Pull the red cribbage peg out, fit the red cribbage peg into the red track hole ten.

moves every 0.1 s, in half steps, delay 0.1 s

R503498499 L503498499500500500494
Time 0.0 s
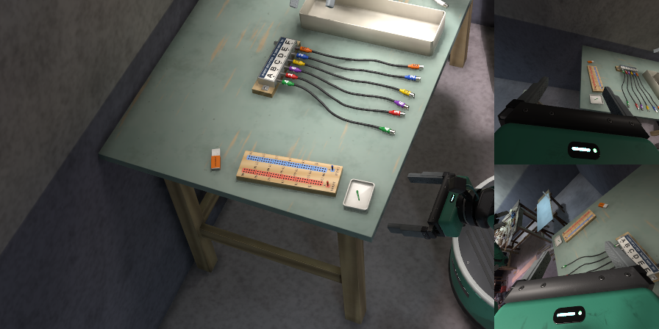C553 R493848622473554421427542554110e572872704 L531840472416538538540498592110e645880433

L500506514499498497500
L494518537497496491490
L488530557495494487500
L486538570494492484491
L484542576494492481500
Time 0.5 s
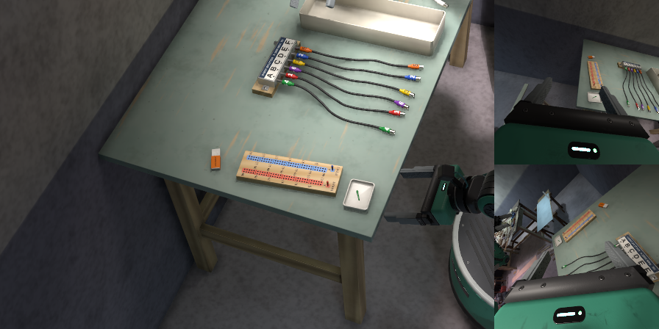C553 R493848622473555421427542554110e572872704 L529846482418546534536497593087e640880434

R503498502 L483544578495492479491
L481546577495492479500
L481548574494492481492e423520549
L480550571494490481500
L480552571494490481491
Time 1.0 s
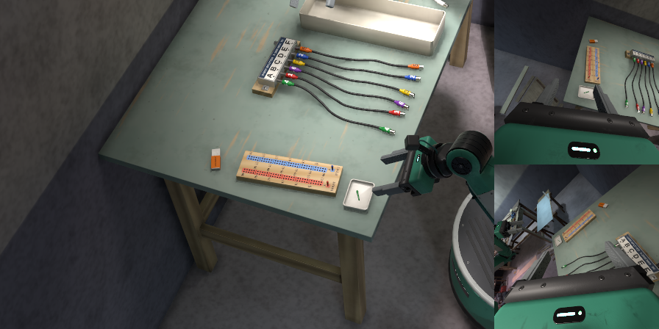C553 R493848622473554421427542554110e572872704 L523860503426562524528496596070e621884443

L478554567494492481500
L476556564495492479494
L474560560495492479500
L472562556495492482500
L470568547495492482500
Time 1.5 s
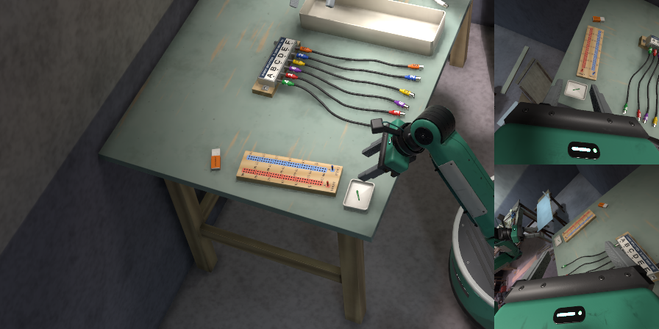C553 R493848622473554421427542554110e572872705 L515876522437577514519498598055e603887458

L469572539494492481500e460490531
L469566527495492482500e464484521
L474554514497494486500
L486534507498496492500
L497512501
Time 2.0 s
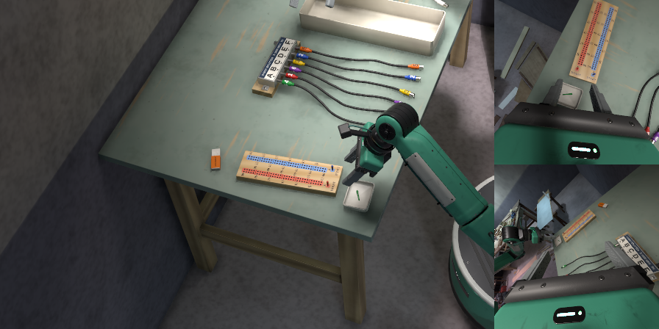C553 R493848622473554421427542554110e572872705 L506894530450586506512500599055e594887468

hold
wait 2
L501498498
hold
L504496498
hold
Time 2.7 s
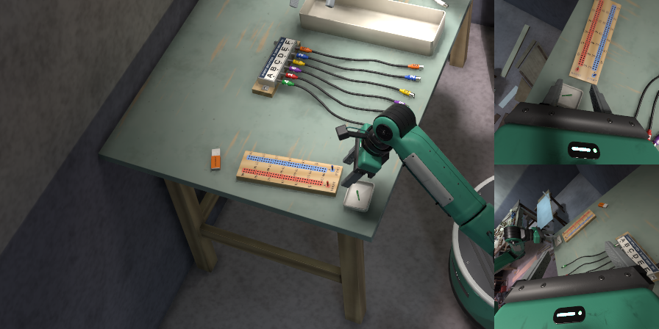C553 R493848622473554421427542554110e572872705 L506895530450587506511500599055e594887468

hold
L499498497500500500464
L491504499
L480508501
L474512502
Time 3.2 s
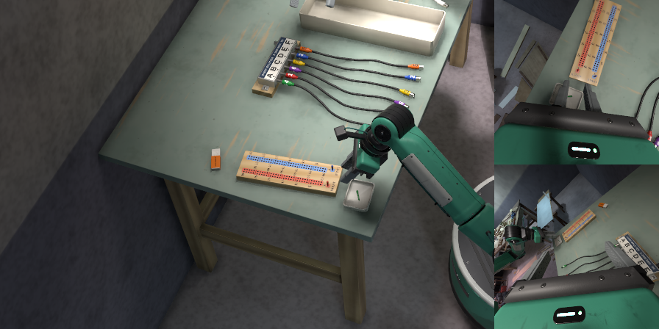C553 R493848622473554421427542554110e572872705 L505896530450587506511500599020e593887469

L473516504
L474518502
L476520500
L480524501
L483526500
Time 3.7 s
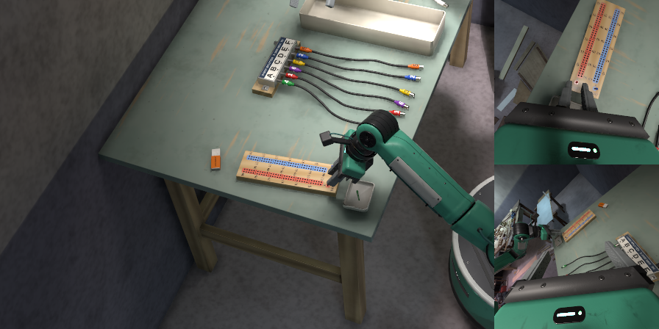C553 R493848622473554421427542554110e572872705 L497901531451587506511500599019e591887472

L490522500
L496514499
hold
hold
hold
hold
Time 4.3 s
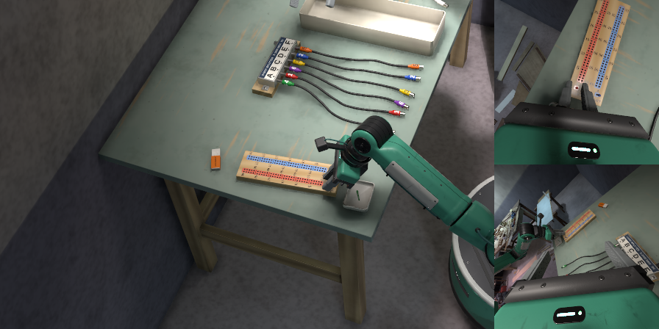C553 R493848622473554421427542554110e572872705 L494906531450587506511500599019e591888473

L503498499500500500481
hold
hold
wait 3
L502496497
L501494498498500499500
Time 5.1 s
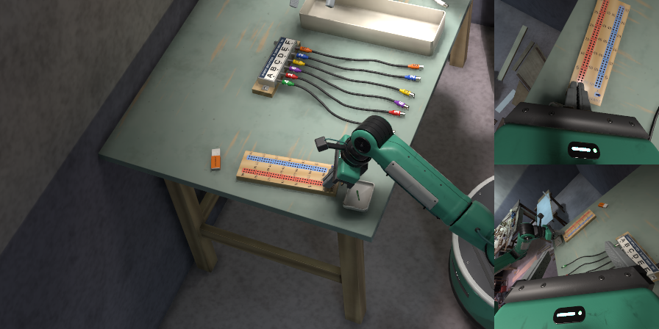C553 R493848622473554421427542554110e572872705 L494906531450587506511500599003e591888473

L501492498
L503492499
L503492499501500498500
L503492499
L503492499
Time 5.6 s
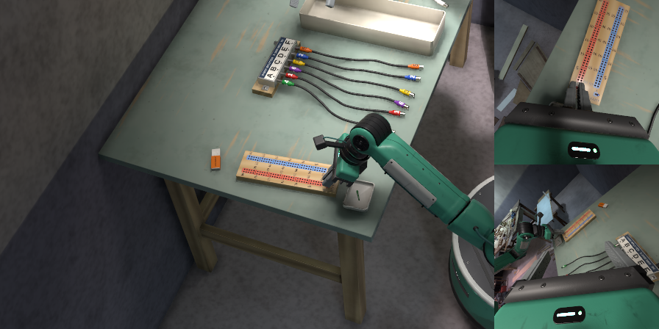C553 R493848622473554421427542554110e572872705 L494904531452587505511500599005e590887473

L504492498
L504488498501500503500
L504486498
L504490498501500503500
L501496498
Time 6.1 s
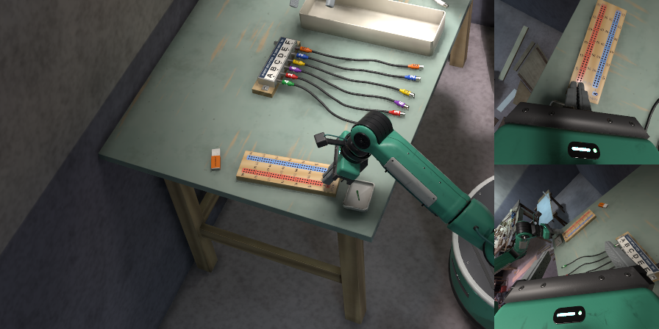C553 R493848622473554421427542554110e572872705 L494902531451587506511500599003e589886473

hold
hold
L486494503
L468492507
L457494514
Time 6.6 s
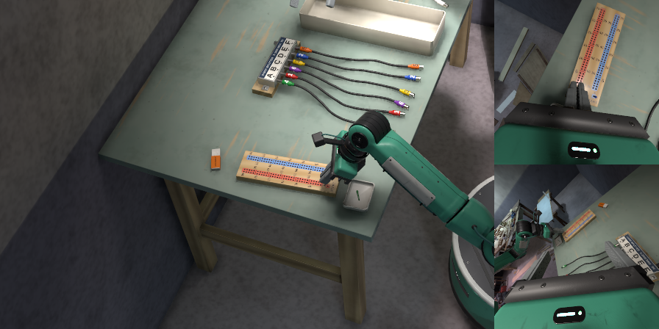C553 R493848622473554421427542554110e572872705 L492901532450587506511500599003e588886474

L450496517
L448496516
L451500512
L466504508
L482506505
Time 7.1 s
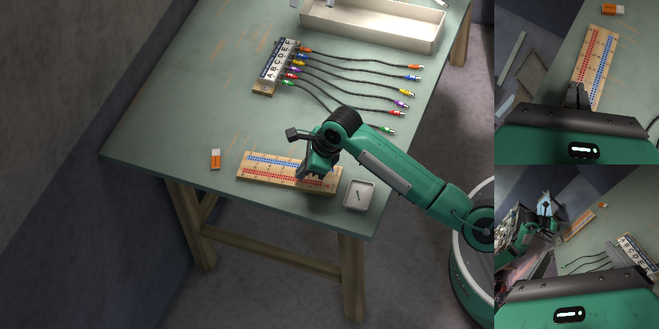C553 R493848622473554421427542554110e572872705 L478902536451587506511500599003e580880482

L494504501
hold
hold
hold
hold
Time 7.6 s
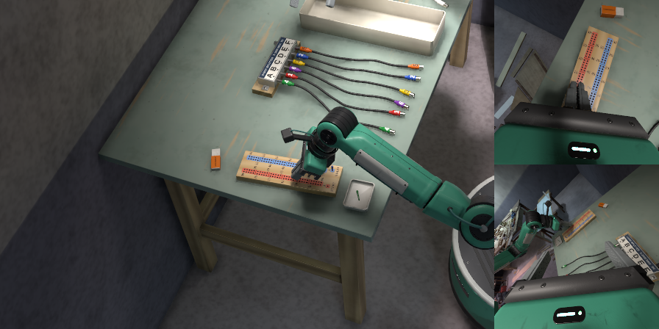C553 R493848622473554421427542554110e572872705 L476903537450587506511500599003e578880484

L504502498
hold
L504502498
hold
L504502498
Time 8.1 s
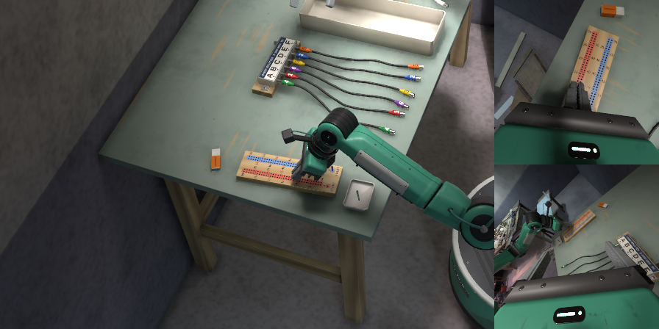C553 R493848622473554421427542554110e572872705 L476903537450586506511500599003e579880484

hold
L503502499
hold
hold
hold
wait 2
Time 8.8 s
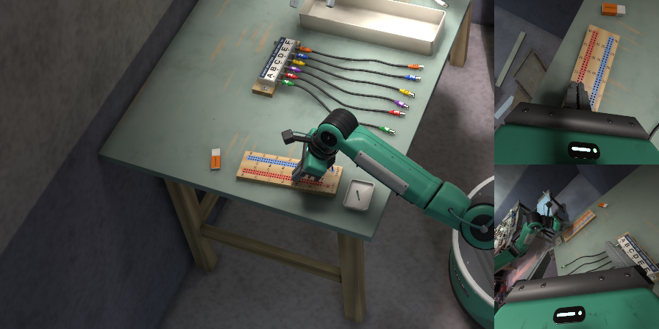C553 R493848622473554421427542554110e572872705 L476904536450587506511500599003e579880484

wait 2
L503502499
L503504499
L503506499
L503508499
hold
L503508499
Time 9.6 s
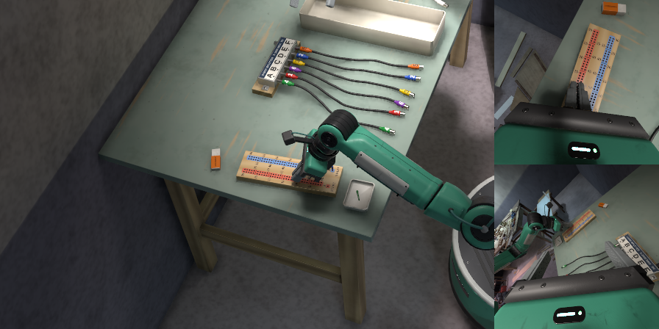C553 R493848622473554421427542554110e572872705 L476905537450586505511500599003e579880484

hold
hold
L503510499
hold
hold
L503512499
L503514499
Le503508509
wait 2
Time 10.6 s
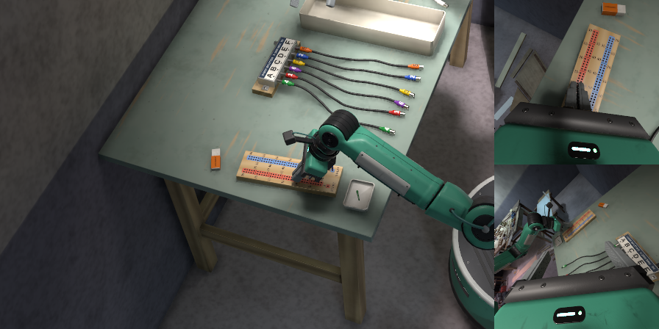C553 R493847622473554421427542554110e572872704 L476905537449586505511500599003e579881484

hold
L503508499
L503502499499500497537
L503500499
L503500499501500498500
hold
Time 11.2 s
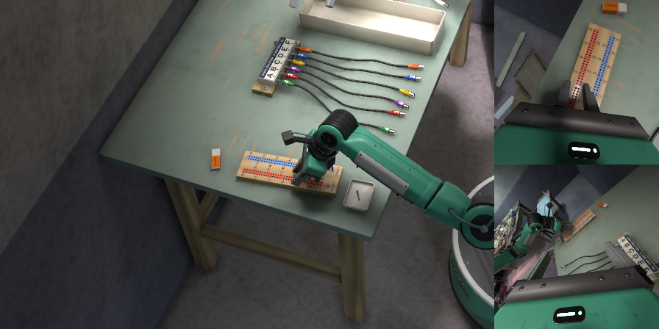C553 R493848622473554421427543554110e572872704 L476905537450587505511501599035e579881484

L506494499
L509484497
L512470496
L522454496
L535446495
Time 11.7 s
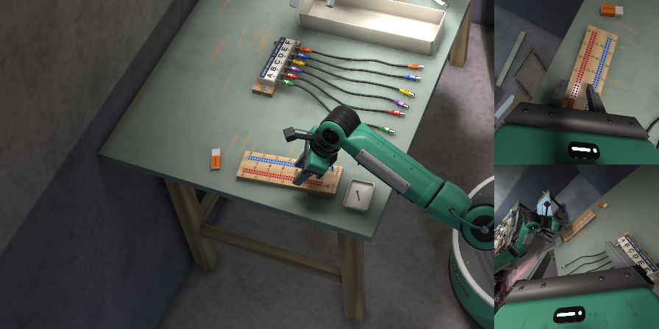C553 R493848622473554421427542554110e572872705 L478901536450587506511500599040e579880483

L543446493
L549452492
L546462493
L541472494
L524484497e501492484
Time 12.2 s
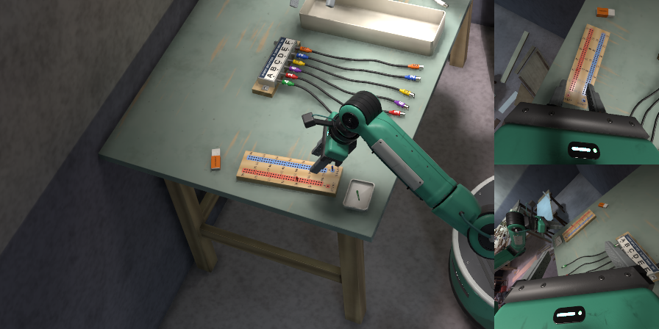C553 R493848622473554421427542554110e572872705 L490888535450586506511500599040e581879477

L509494497
hold
hold
hold
L503498499
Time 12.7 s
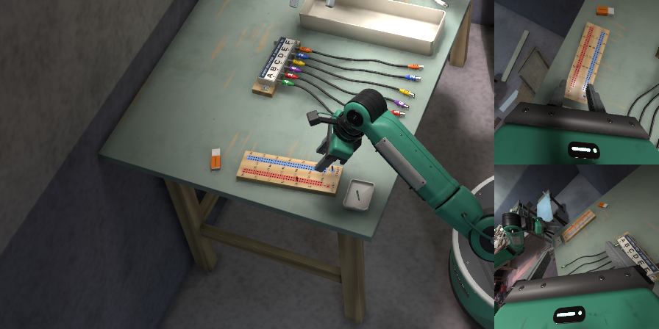C553 R493848622473554421427542554110e572872705 L491887535450587506511500599040e581878475

hold
hold
hold
hold
hold
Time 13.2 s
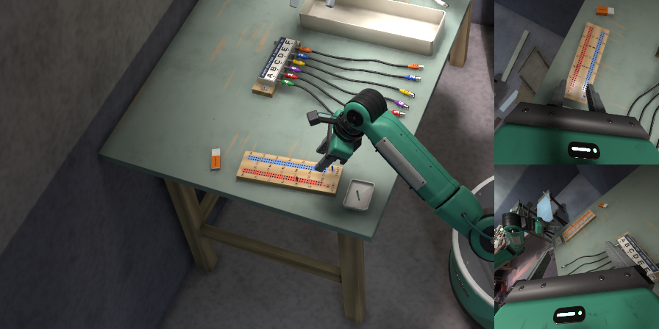C553 R493848622473554421427542554110e572872705 L491887535450587506511500599040e581878475

done
